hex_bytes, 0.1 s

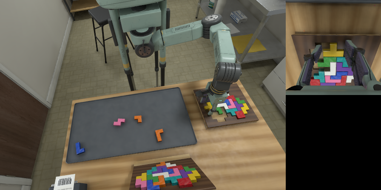R 256 668 358, 0 100 0, -13 0 99, 58. Base. Camera 704, -8 83 55, 100 10 0

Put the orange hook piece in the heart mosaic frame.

8077FB7C480380080E83F800800800
